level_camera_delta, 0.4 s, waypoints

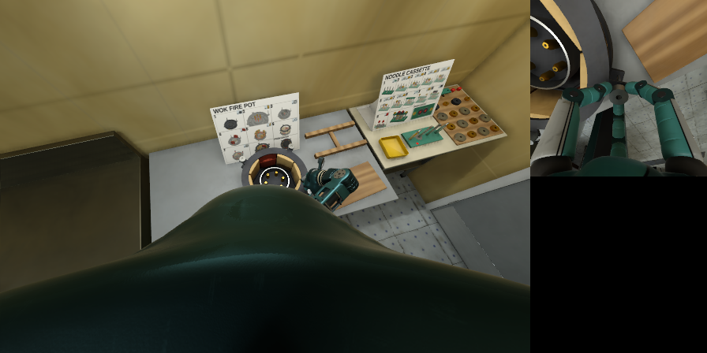R 199 774 278, 0 100 0, 71 0 -70, 25, tips 0 -20 154, 18 10 154, -18 11 154. Base. Camera 911, 0 91 41, 100 0 0

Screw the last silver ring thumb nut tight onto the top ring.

R500501499500607500482t500528481i466481472m536479470 B500500500
